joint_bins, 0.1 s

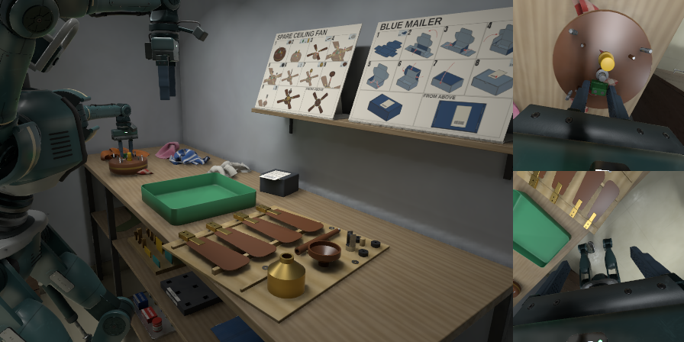R joints 150 20 -119 83 -36 97 -129, 405 -99 423, 0 0 -100, 0 -100 0, 110. L joints 100 118 -98 63 85 -88 64, 80 768 86, 0 0 -100, -87 -48 0, 32. Torso joints 352. Base. Camera 521 -1007 477, 10 96 -26, 99 -10 1

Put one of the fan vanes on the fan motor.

128 128 128 128 128 128 128 255 128 128 128 128 128 128 128 88 128 128 128 128
